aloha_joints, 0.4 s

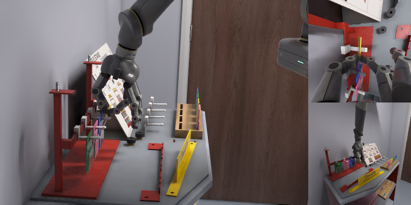R joints -27 56 -45 104 56 33 134, 665 -117 157, 25 -17 -95, -92 26 -29, 0, tips 0 -11 176, 30 95 176, 0 9 178, -30 95 176. Torso joints 922. Base. Camera 775 1270 564, -17 -95 -27, -99 17 4
[-0.473, 0.977, -0.786, 1.812, 0.970, 0.570, 2.334, 0.00, 0.000, -0.011, 0.176, 0.030, 0.095, 0.176, 0.000, 0.009, 0.178, -0.030, 0.095, 0.176, 0.922, 0.000, 0.000, 0.000]

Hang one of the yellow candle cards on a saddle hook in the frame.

[-0.466, 0.993, -0.787, 1.786, 0.965, 0.581, 2.342, 0.00, 0.000, -0.002, 0.172, 0.030, 0.095, 0.176, 0.000, -0.006, 0.171, -0.030, 0.095, 0.176, 0.922, 0.000, 0.000, 0.000]
